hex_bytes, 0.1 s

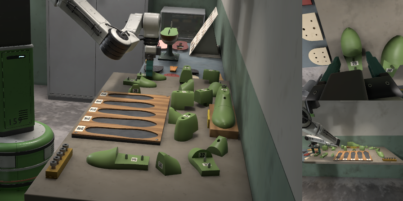R 20 532 2083, 0 100 0, -2 0 -100, 72. Base. Camera 566, 2 31 95, 100 -5 0

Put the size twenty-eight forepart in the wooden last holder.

7FE8038348008008008AE800800800
